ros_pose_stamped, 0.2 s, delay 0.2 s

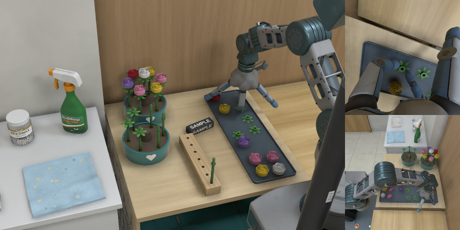R 639 -4 26, 0 0 -100, -90 44 0, 28, tips 0 -24 158, 124 0 138, 0 24 157, -124 0 138. Base. Camera -561 643 1059, 74 -24 -63, -29 -96 2
pose: {position: {x: 0.6393, y: -0.0038, z: 0.0259}, orientation: {x: -0.531, y: 0.847, z: 0.001, w: 0.001}}
gripper: {position: 0.0281}
thumb: {thumb_x: 0.0000, thumb_y: -0.0235, thumb_z: 0.1577}
index: {index_x: 0.1244, index_y: 0.0000, index_z: 0.1378}
middle: {middle_x: 0.0000, middle_y: 0.0235, middle_z: 0.1575}
ring: {ring_x: -0.1240, ring_y: 0.0000, ring_z: 0.1382}
base: {forward: 0.0000, left: 0.0000, turn_left: 0.000}

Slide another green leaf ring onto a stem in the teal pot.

pose: {position: {x: 0.6395, y: -0.0033, z: 0.0208}, orientation: {x: -0.531, y: 0.847, z: 0.001, w: 0.002}}
gripper: {position: 0.0283}
thumb: {thumb_x: 0.0000, thumb_y: -0.0237, thumb_z: 0.1578}
index: {index_x: 0.1245, index_y: 0.0000, index_z: 0.1380}
middle: {middle_x: 0.0000, middle_y: 0.0236, middle_z: 0.1575}
ring: {ring_x: -0.1243, ring_y: 0.0000, ring_z: 0.1380}
